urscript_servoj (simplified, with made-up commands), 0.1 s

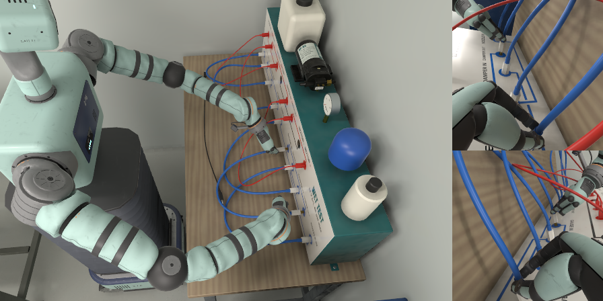R joints 61 43 -63 60 120 -42 -84, 640 -181 80, 54 0 -84, 0 100 0, 0, tips 13 31 105, 13 49 106, 5 38 53. L joints 55 25 -46 65 64 -47 -35, 642 65 77, 53 14 -83, -26 97 0, 1, tips 10 -27 106, 14 -45 106, 5 -36 57. Torso joints 294. Base. Camera 409 -564 1011, 5 57 -82, 100 -9 0
right: servoj([1.0640, 0.7588, -1.1052, 1.0555, 2.0986, -0.7399, -1.4616])
right: rq_move(255)
right: set_thumb([0.013, 0.031, 0.105])
right: set_index([0.013, 0.049, 0.106])
right: set_middle([0.005, 0.038, 0.053])
left: servoj([0.9558, 0.4286, -0.8041, 1.1392, 1.1114, -0.8226, -0.6055])
left: rq_move(252)
left: set_thumb([0.010, -0.027, 0.106])
left: set_index([0.014, -0.045, 0.106])
left: set_middle([0.005, -0.036, 0.057])
set_torso([0.294])
set_base([0.000, 0.000, 0.0000])

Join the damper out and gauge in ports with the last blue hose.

right: servoj([1.0695, 0.7485, -1.1018, 1.0342, 2.1116, -0.7581, -1.4635])
right: set_thumb([0.015, 0.046, 0.100])
right: set_index([0.016, 0.032, 0.100])
left: servoj([0.9864, 0.4243, -0.8084, 1.0897, 1.2134, -0.8490, -0.6752])
left: rq_move(255)
left: set_thumb([0.013, -0.040, 0.103])
left: set_index([0.015, -0.035, 0.103])
set_base([0.000, 0.000, 0.0001])
